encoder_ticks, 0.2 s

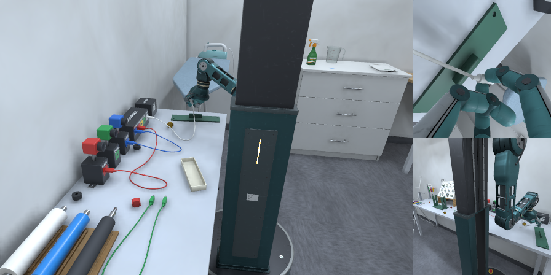R joints -67 -4 121 8 -113 45, 247 306 89, 52 37 -77, 75 25 62, 20, tips 0 29 106, 11 6 151, -11 6 151. Torso joints 730. Base. Camera -1115 120 596, 89 7 -45, 10 -99 4
1282,2004,3430,2135,762,2562,20,0,29,106,11,6,151,-11,6,151,730,0,0,2048

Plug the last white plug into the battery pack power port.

1323,2003,3426,2095,767,2331,5,0,29,106,-6,-3,140,6,-3,140,730,0,0,2048
